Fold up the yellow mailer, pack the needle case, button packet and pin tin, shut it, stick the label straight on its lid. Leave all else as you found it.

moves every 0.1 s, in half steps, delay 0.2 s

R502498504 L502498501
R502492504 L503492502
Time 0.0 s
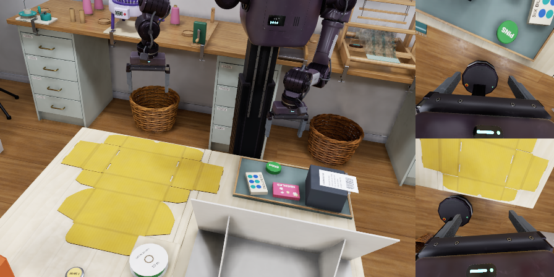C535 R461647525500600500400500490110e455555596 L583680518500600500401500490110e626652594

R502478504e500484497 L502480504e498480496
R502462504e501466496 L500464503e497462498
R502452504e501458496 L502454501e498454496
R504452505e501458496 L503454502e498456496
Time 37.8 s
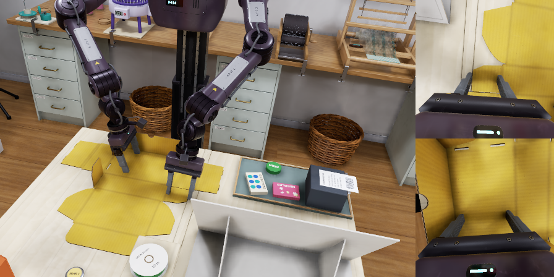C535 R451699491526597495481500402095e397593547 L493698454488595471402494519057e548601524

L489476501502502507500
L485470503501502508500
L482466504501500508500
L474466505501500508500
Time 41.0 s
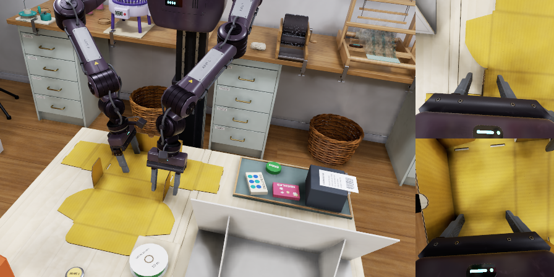C535 R451699491526596495481500402095e397593547 L482693452495597475402500519056e528597523

L503500500500500500496
hold
hold
hold
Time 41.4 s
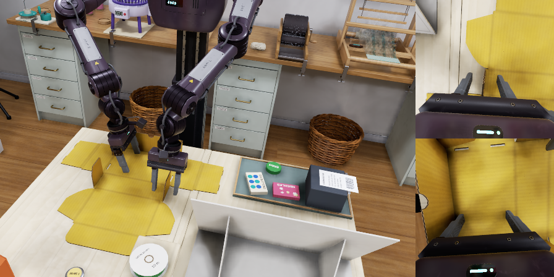C535 R451699491526596495481500402095e397593547 L483693452495597475402500519056e528597523

hold
L500500500500500500496
hold
L502502501500500500496
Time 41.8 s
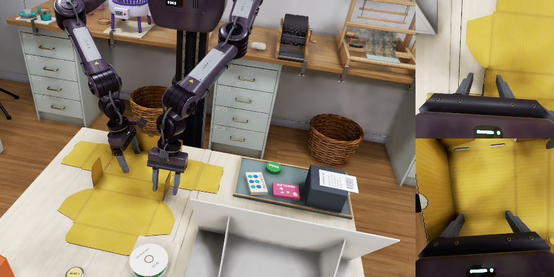C535 R451699491526597495481500402095e397593547 L483693452495597475402500519048e528597523

hold
L503500500500500500496
hold
L503500500500500500496
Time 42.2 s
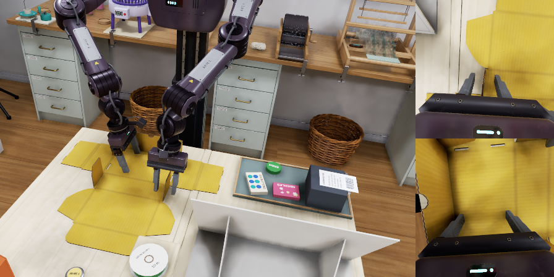C535 R451699491526596495481500402095e397593547 L483693452495597475402500519040e528597523

L502502501
L502502501500500500496
hold
L501500498500500500496
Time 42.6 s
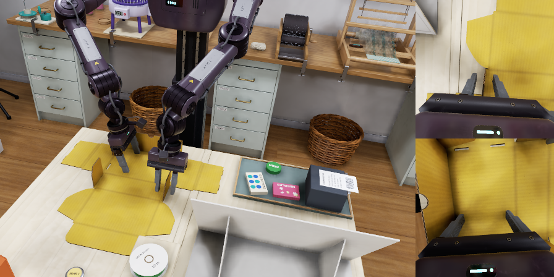C535 R451699491526596495481500402095e397593547 L483693452495597474402500519032e529597523

hold
L500500500500500500496
hold
L502500501500500500496
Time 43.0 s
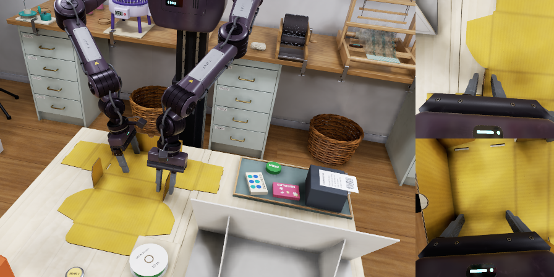C535 R451699491526596495481500402095e397593547 L483693452495597474402500519024e528597523

hold
L503502500500500500496
hold
L502500501502500501496
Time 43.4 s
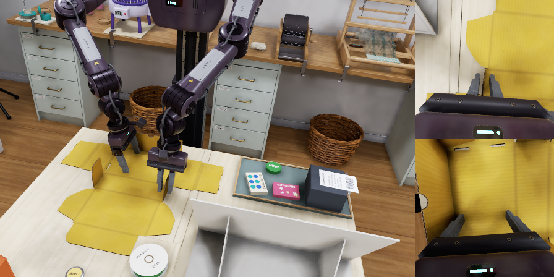C535 R451699491526596495481500402095e397593547 L483693452495596474402500519016e528597523

L502500501
L503500500500500500497
hold
L501502498500500500497
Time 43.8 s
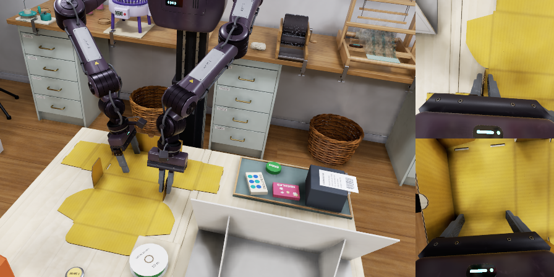C535 R451699491526596495481500402095e397593547 L483693452495597475402500519009e529597523

hold
L503502500500500500497
hold
hold
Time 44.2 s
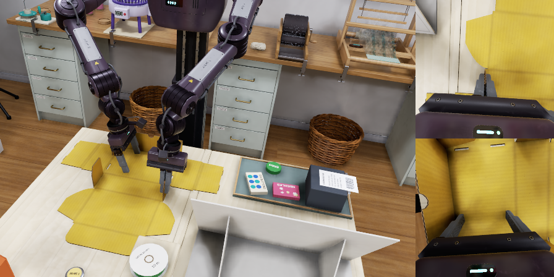C535 R451699491526596495481500402095e397593547 L482693452495597475402500519002e528597523

L503502500500500500506
L504500501
hold
L505494506
L506488515
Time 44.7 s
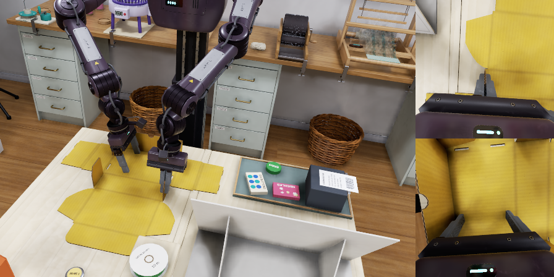C535 R451699491526596495481500402095e397593547 L482693452495597474402500519002e529597523

L508482526
L511478539
L509480550
L509486557506502499506
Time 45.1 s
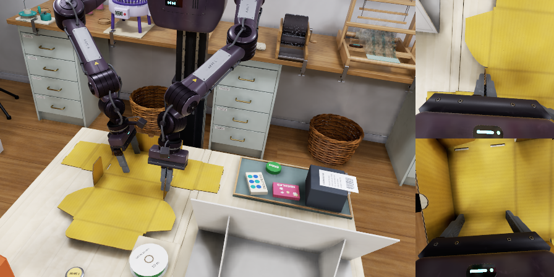C535 R451699491526596495483500402095e397593547 L484691454495596472402500518002e540597522

L506494561e536500500
L505506562e529502502
L506518561507504498500
L506526558510504497500
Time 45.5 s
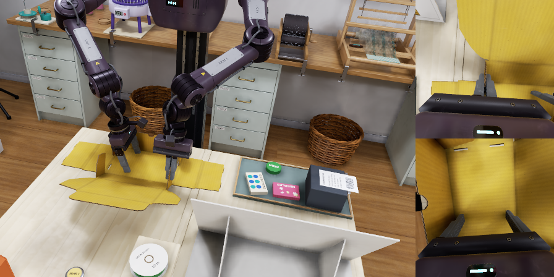C535 R452699492526596496484500401095e397593547 L486687465495596471402500517003e550597522

L505532549512504497500
L502534537
L500530526
L499522514
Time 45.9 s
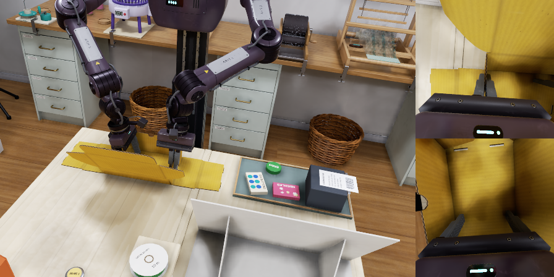C535 R452699492526596496484500401095e397593547 L488690473495596474402500518003e553599523

hold
hold
L499516504489500501490
L501518506475496503500
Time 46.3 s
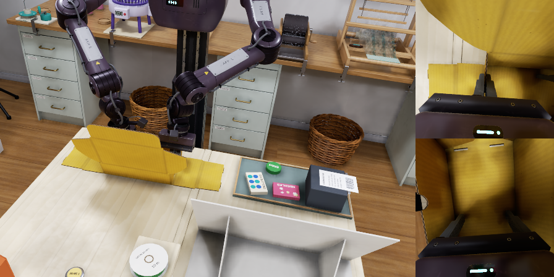C535 R452699492526596496484500401095e398593546 L488691474495597475402500518003e553600523

L501520506471496505500
L501520506475500506500
L502522507485500503500
L501522508
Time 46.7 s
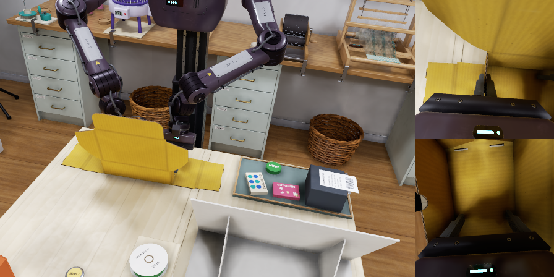C535 R452699491526596496483500401095e398593546 L488693476492588454401500516002e562602526

L501524508503500500500
L502526507
R496524505
R496512505
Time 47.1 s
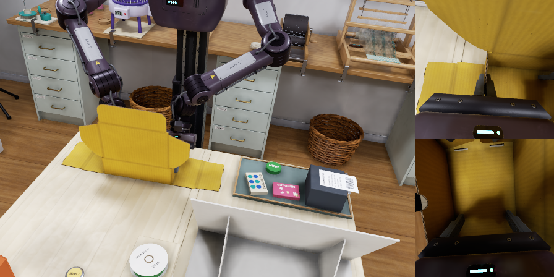C535 R452699491526596496483500401095e398593546 L488693476492585449401500515002e563603527

R494488505500506503500
R492458507499508502500e472472506
R487418507495512504500
R476400512492522507500
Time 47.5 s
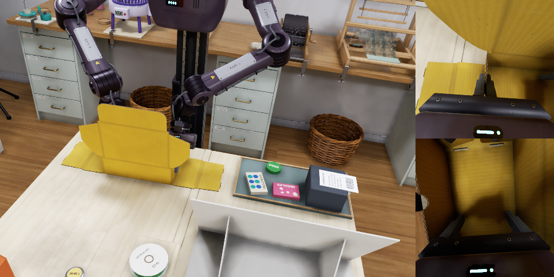C535 R451695492525597494481499402096e394590547 L488693476492586449401500515002e564603527

R457412513492546501500
R440438512491570493500
R427468512491584485500e427494578
R423490511490592480500
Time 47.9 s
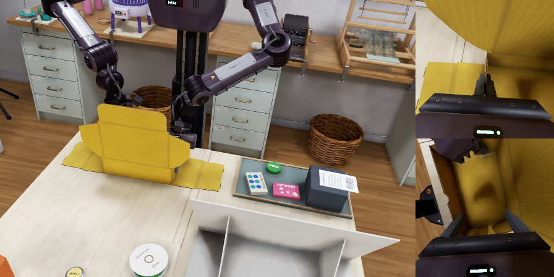C535 R444677494521596483456493410096e379583558 L488693476492586449401500515002e564603527

R423500508490594480500
R418502507490594480500
R411510510489592479500
R404524509486584482500e474500563
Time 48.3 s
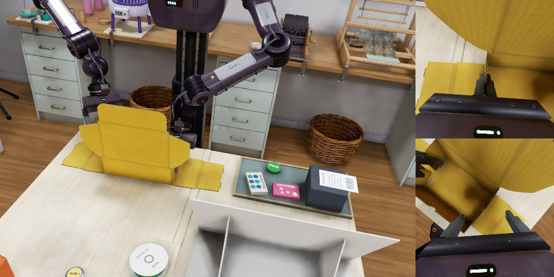C535 R427674497515591462408499461096e367585576 L488693476492586449401500515002e564603527

R405546505487558490500
R416564501488530499500
R444568500492510501500
R474560500496502502500
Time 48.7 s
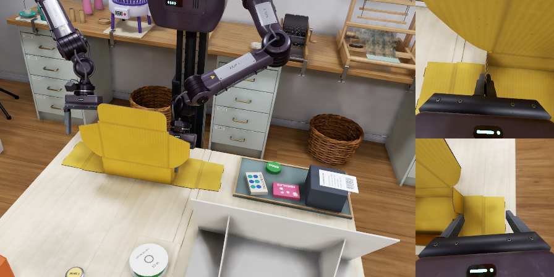C535 R404684498499586449401508515096e363586587 L488693476492586449401500515002e564603527

R493538499
R500516500499498502500
hold
hold
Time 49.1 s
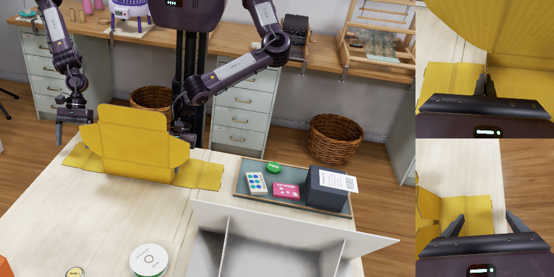C535 R400692498498585447402508516096e364590587 L488693476492586449401500515002e564603527

hold
hold
R504500498
R507498498
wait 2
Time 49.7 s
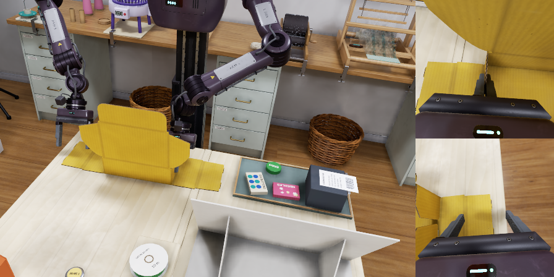C535 R400692498498585447401508515096e364590586 L488693476492586449401500515002e564603527

hold
R504510498500500500460 L502526507506502499500
R508518496 L502528507503502500500
R508520496 L502528507503502500500e491502498
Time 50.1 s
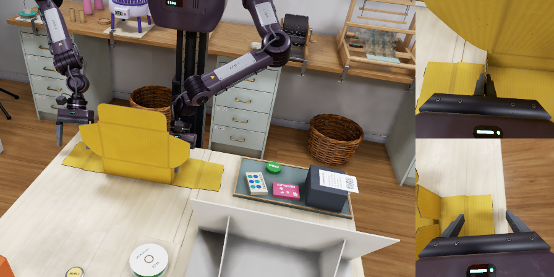C535 R401693498498585447401508515096e364590586 L488694476492585448401500515002e564603527

R504518498 L504528505503502500500
R506520499 L504526505
R510518497
R512510497
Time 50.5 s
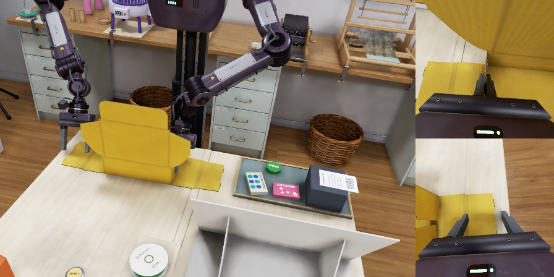C535 R402697498499585447401508515061e366593584 L488694476492583444401500514002e564602527

R518506496
R518504496
R518502496
R515498497 L502524504508504499500
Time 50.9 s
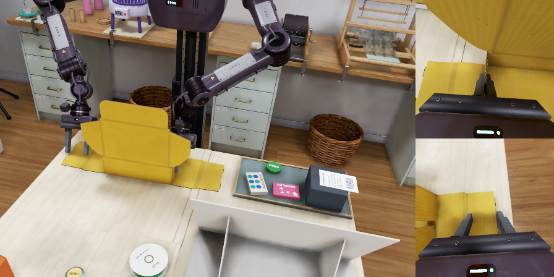C535 R403698498497584447401506516056e367594583 L488694476492583444401500514002e564602527

R515492497
R515486497
R516482495499500494500
R519478495499498492500
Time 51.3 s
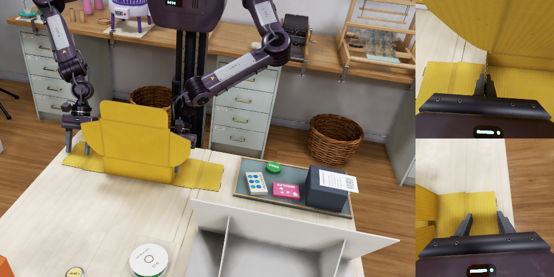C535 R403697498497585447401506516057e366593583 L488694476492583444401500515002e564602527

R521470493497498490500e494486505
R526464492497498490500e493482502
R526466492
R508494496498498493500
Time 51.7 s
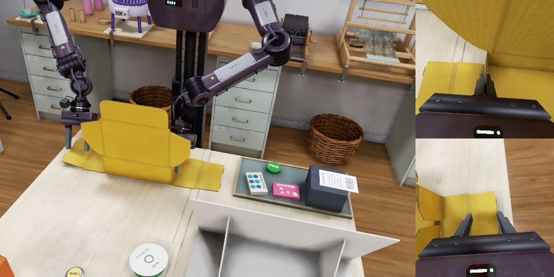C535 R404692498499585447402509517057e365590585 L488694476492583444401500515002e564602527

R487524500498498493500
R486538502499498494500
R496536499
R504524501 L504524505
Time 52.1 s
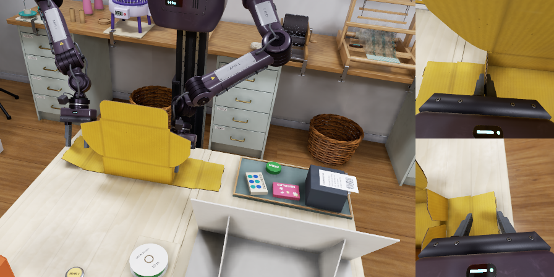C535 R403694497503584446402513515056e365591585 L488694476491583444401500515002e564602527

R511508499
R512496497
R514484498
R512466497
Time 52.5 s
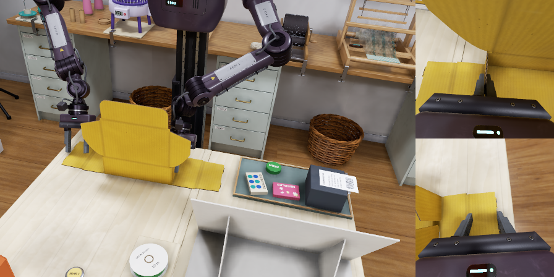C535 R403697498503584446402513516056e366592585 L488694476492583444401500515002e564602527

R515456497499500494500
R516454495496500479500
R518460496493500459500
R517472498492500451500
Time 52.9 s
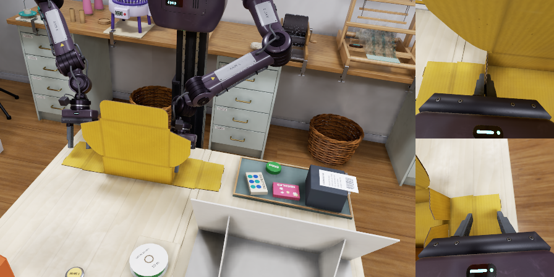C535 R407688497509583445403521515056e363589588 L488694476491583444401500515002e564602527

R512482497492500451500e493492522
R508492496493500467500e497494508
R507498498497500485500e500502500
hold
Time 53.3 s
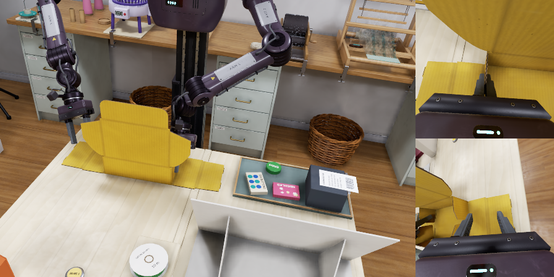C535 R409684497533573441414550514056e362587593 L488694476492583444401500515002e564602527

hold
hold
R483502502502500520500
R464506505508500539500
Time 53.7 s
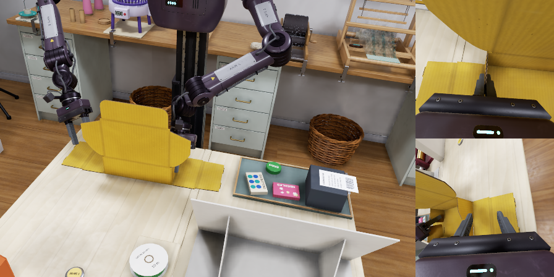C535 R410684497536572440416553513056e362587593 L488694476492583444401500515002e564602527

R464516505508500545500
R473528502507498543500
R485532503506498535500
R489526501504500524500
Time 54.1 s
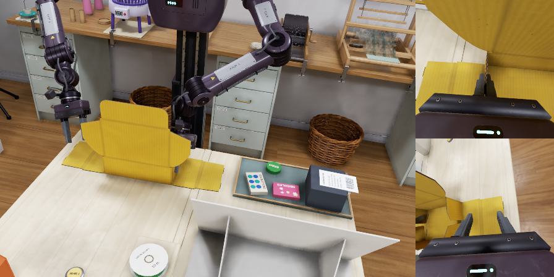C535 R403686498515581444405528515056e362587590 L488694476492583444401500515002e564602527

R496518502502502514500
R500508500
R501502498502500501500
hold
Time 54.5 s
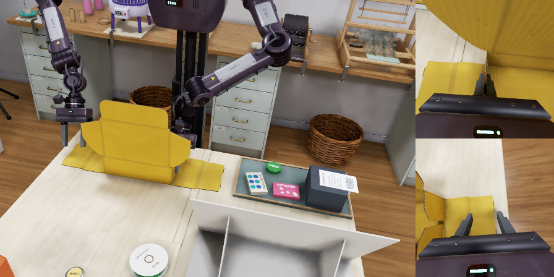C535 R401691498502584446402513515056e364589587 L488694476492583444401500515002e564602527

hold
R503500500
R503502500499500502500
R503518502501500506500
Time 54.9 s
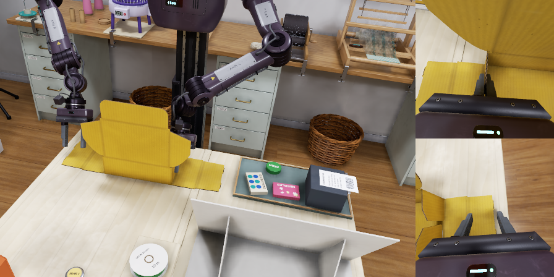C535 R401692498502584446402512515056e364590587 L488694476492583444401500515002e564602527

R502534504501500508500
R503534502
R506524499500500503500
R513512500
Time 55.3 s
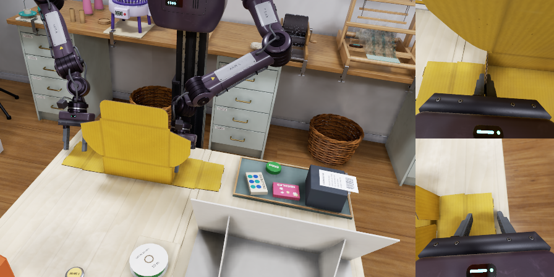C535 R401698498499584446402508515056e365593585 L488694476492583444401500515002e564602527

R520506498
R521504499
R520502498e503498490
R512498497501500496500
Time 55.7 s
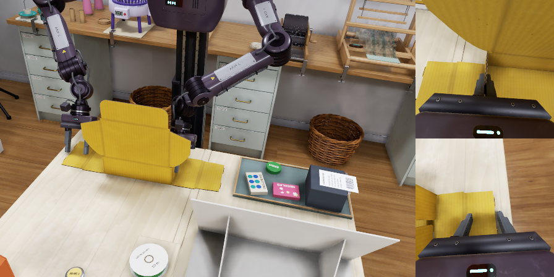C535 R403698498496584446401506516056e366594584 L488694476492583444401500515002e564602527

R511492499
R512486497
R511482496499498494500
R514476495499498492500
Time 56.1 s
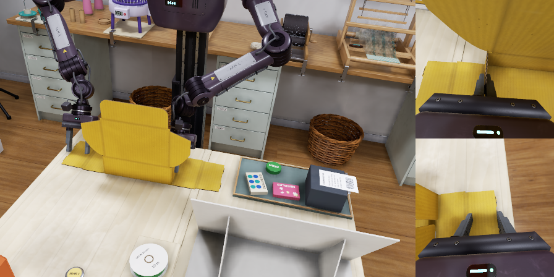C535 R403697499497585447402506516056e366593584 L488694476492583444401500515002e564602527

R515474494499498492500
R515482494
hold
hold
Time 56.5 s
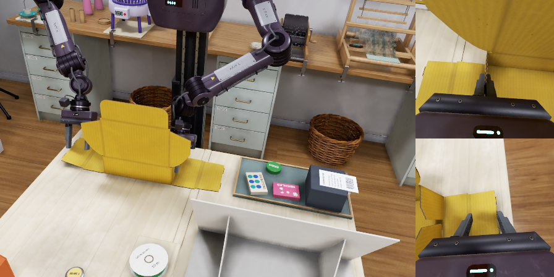C535 R403693498499585447402510516057e365591585 L488694476492583444401500515002e564602527

hold
R516488495498498496500
R521482493
R523480493
R521484493499498494500
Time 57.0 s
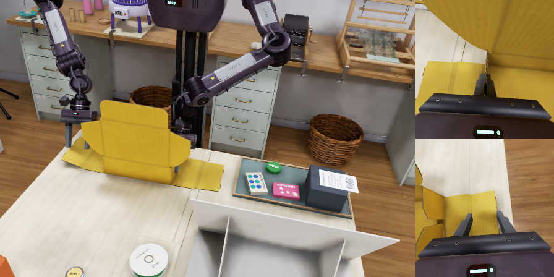C535 R404692498500585447402510516057e364590585 L488694476492583444401500515002e564602527

R502500497498498493500
R484520501498498493500
R483534502
R490534500
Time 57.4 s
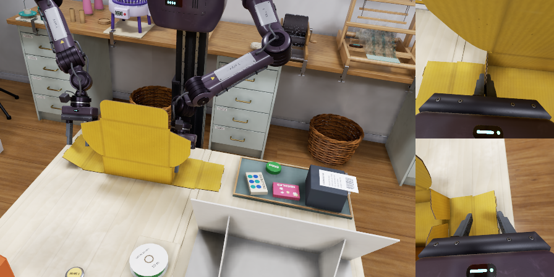C535 R404691498501584446402512516056e364590587 L488694476492583444401500515002e564602527

R497522500 L504524505
R500510500
hold
R500500500
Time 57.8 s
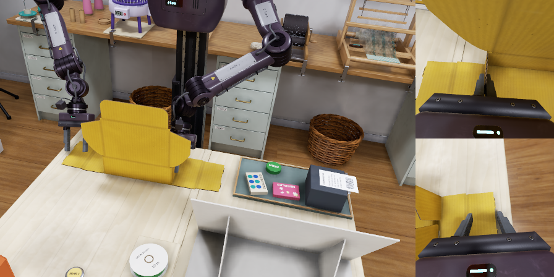C535 R402697498503584446402513515056e365592586 L488694476491583444401500515002e564602527

hold
hold
hold
hold
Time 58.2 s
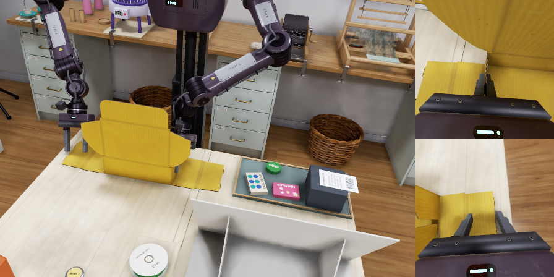C535 R402697498503584446402513515056e365592586 L488694476491583444401500515002e564602527

R503508500501500506500
R504512498501500511500
R512510497501500508500
R518506496
R521504496
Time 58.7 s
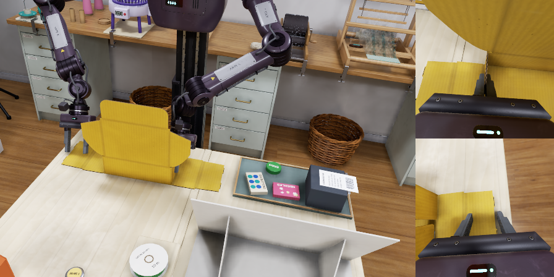C535 R402698498497584446402507516056e366593585 L488694476492583444401500515002e564602527

R518502496
R515498497e502496491
R515494497
R515488497
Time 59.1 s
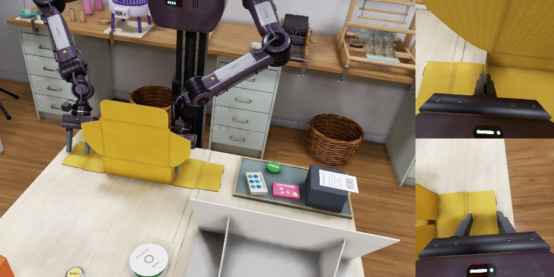C535 R403698498497585447402506516057e366593583 L488694476492582444401500515002e564602527

R515482497
R516478495
R519476495
R522474494499498494500
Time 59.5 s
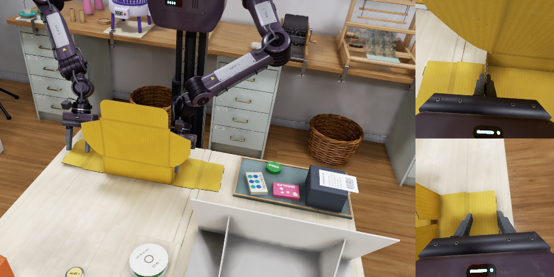C535 R403695499497585447402506516057e366592584 L488694476492582444401500515002e564602527

R523474493
R526476492
R527480491
R523488493
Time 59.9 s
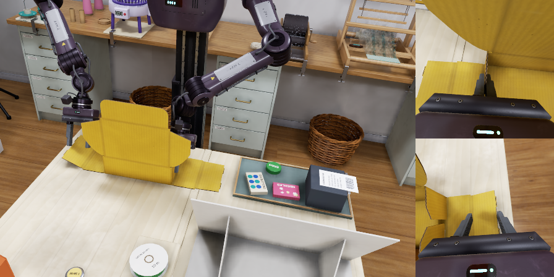C535 R405690498497585447402507517057e365590585 L488694476492582444401500515002e564602527

hold
hold
hold
R521492493496498482500
